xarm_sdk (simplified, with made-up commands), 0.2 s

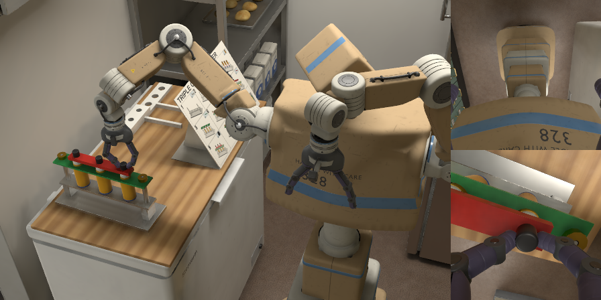R 109 -654 225, 0 0 -100, -25 97 0, 14, tips 0 -15 145, 0 16 146. L 284 -10 434, 0 0 -100, 0 -100 0, 126, tips 0 75 146, 0 -74 147. Base. Camera 1286 194 1390, -72 -31 -63, -36 93 -5
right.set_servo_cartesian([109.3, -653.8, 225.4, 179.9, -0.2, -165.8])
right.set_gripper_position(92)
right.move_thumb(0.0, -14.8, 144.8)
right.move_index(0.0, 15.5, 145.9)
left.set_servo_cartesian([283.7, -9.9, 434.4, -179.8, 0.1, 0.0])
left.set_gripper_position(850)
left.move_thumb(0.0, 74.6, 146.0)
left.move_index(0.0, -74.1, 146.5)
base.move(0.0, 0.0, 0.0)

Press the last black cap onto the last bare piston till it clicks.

right.set_servo_cartesian([109.2, -652.4, 215.4, 179.9, -0.2, -165.7])
right.set_gripper_position(0)
right.move_thumb(0.0, 15.8, 125.8)
right.move_index(0.0, -29.8, 114.1)
left.set_servo_cartesian([283.6, -8.8, 434.2, -179.8, 0.1, 0.0])
base.move(0.2, 0.1, 0.0)
